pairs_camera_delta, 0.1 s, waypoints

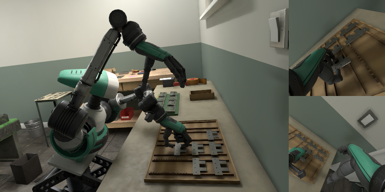R 55 -36 638, 12 96 25, 98 -7 -19, 96, tips 15 -12 123, 21 106 124, 4 106 125, -13 107 122, -28 104 102. L 136 214 855, 12 96 24, -97 6 22, 16, tips 17 -25 107, 17 -68 108, 6 -44 74, -9 -40 66, -21 -39 60. Base. Camera 1304, -13 -96 -25

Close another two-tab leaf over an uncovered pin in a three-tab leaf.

R: position x=+1 y=+0 z=+0 rotation rx=-0.1 ry=+0.2 rz=-0.5 | L: position x=+1 y=+8 z=+2 rotation rx=-0.1 ry=-0.4 rz=-0.1 thumb thumb_x=+0 thumb_y=+0 thumb_z=+0 index index_x=+0 index_y=+0 index_z=+0 middle middle_x=+0 middle_y=+0 middle_z=-1 ring ring_x=+0 ring_y=+0 ring_z=+0 little little_x=+0 little_y=+0 little_z=+0 | base forward=+0 left=+0 turn_left=+0.0
